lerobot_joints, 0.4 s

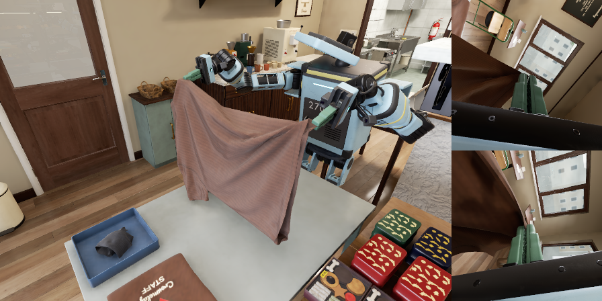R joints 95 28 -49 68 32 -56 -59, 747 -274 1382, 98 1 -22, 22 0 98, 2. L joints 100 34 -58 67 39 -52 138, 744 307 1389, 98 0 -22, 21 26 94, 3. Torso joints 515. Base. Camera 1288 586 1649, -56 -65 -51, -76 65 0
{"right_j1.pos": 95.2, "right_j2.pos": 28.2, "right_j3.pos": -49.3, "right_j4.pos": 67.7, "right_j5.pos": 31.8, "right_j6.pos": -56.2, "right_j7.pos": -58.5, "right_grip.pos": 2, "left_j1.pos": 100.1, "left_j2.pos": 34.0, "left_j3.pos": -58.5, "left_j4.pos": 67.3, "left_j5.pos": 39.1, "left_j6.pos": -52.4, "left_j7.pos": 138.5, "left_grip.pos": 2, "t1.pos": 515.4, "forward.pos": 0.0, "left.pos": 0.0, "turn_left.pos": 0.0}

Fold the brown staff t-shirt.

{"right_j1.pos": 92.7, "right_j2.pos": 29.9, "right_j3.pos": -49.4, "right_j4.pos": 73.1, "right_j5.pos": 30.9, "right_j6.pos": -58.9, "right_j7.pos": -55.9, "right_grip.pos": 1, "left_j1.pos": 97.5, "left_j2.pos": 37.2, "left_j3.pos": -57.9, "left_j4.pos": 72.7, "left_j5.pos": 38.9, "left_j6.pos": -54.0, "left_j7.pos": 140.0, "left_grip.pos": 5, "t1.pos": 515.4, "forward.pos": 0.1, "left.pos": -0.1, "turn_left.pos": 0.0}
